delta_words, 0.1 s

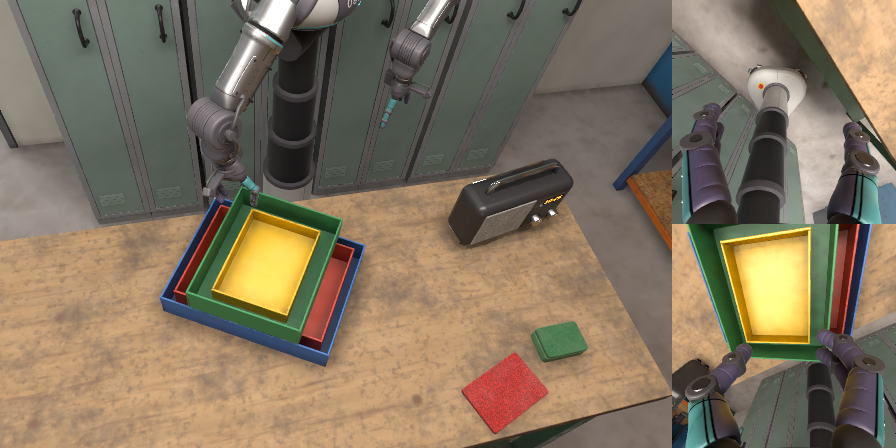R -74 803 582, 18 98 -6, -94 19 29, 46, tips 0 -29 96, 8 29 97, -8 29 97. L 236 901 920, 0 100 0, -51 0 -86, 83, tips 0 50 96, 8 -49 97, -8 -49 97. Camera 1926, 10 82 56, 99 -12 0

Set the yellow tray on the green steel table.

R down 21 open 1t500500500i500500500m500500500 L down 21 away 1
